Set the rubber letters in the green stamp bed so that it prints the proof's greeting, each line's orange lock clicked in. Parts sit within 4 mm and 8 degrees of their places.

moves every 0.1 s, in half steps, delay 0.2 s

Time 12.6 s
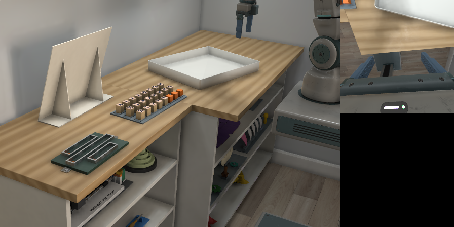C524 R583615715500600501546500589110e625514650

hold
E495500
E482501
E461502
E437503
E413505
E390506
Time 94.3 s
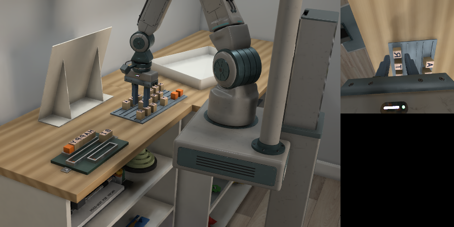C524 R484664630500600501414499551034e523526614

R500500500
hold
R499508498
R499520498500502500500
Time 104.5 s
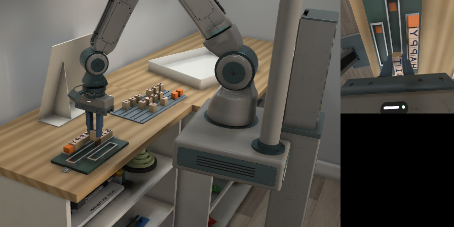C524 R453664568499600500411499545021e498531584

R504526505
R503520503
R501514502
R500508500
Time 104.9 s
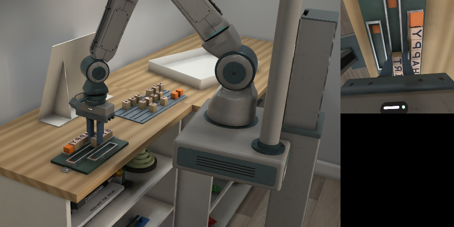C524 R453670569499600500411499545021e494534584

hold
hold
R500500500
hold
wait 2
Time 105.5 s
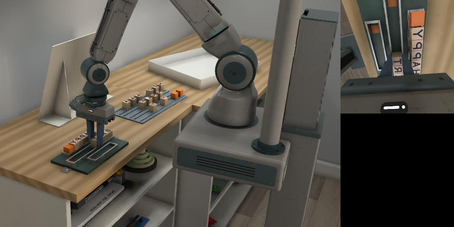C524 R453671569499600500411499545021e493535584

R500500500500500500513
hold
hold
hold
R500490500
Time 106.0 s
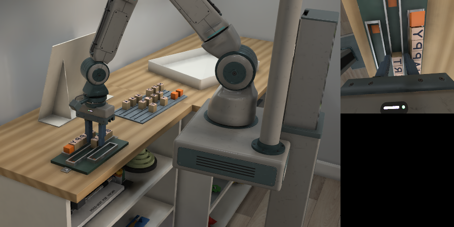C524 R453671569499600500411499545034e493535584

R500462500
R507440518
R522434557
R535448596500502500500
R542470619
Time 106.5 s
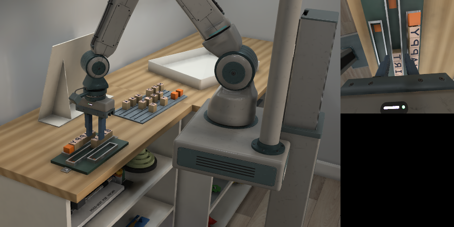C524 R453666569499600500411499545034e498531585

R545488626499502498500
R545496629
R548500629500502500500
R546500628
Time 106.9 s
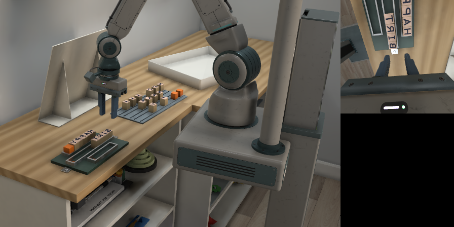C524 R461657593499600500411499546034e511525597

R547500628500502500500
R545500629500504500500
R546500631
R546500631502502499500
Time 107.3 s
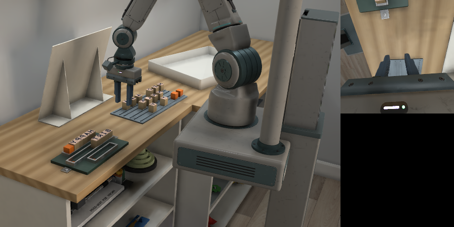C524 R471656620499600500412499547034e521525610

R545500629502502499500
R545500629
R546500628500502500500
R548500629501504502500
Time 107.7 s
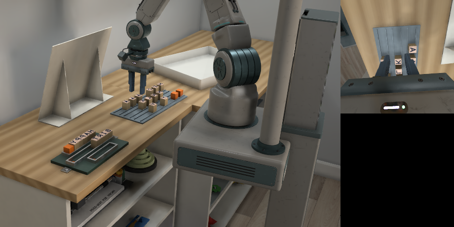C524 R481656648499600500413499549034e529529622

R546502631
R545502629
R543506623502502499500
R538516611
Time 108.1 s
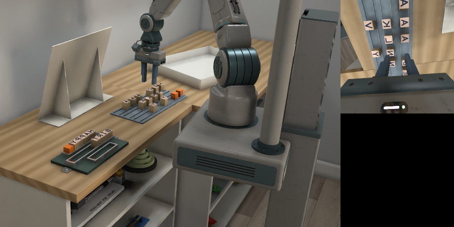C524 R490656672499600500414499550034e538535634

R530528587
R519536554
R509534526
R502520509
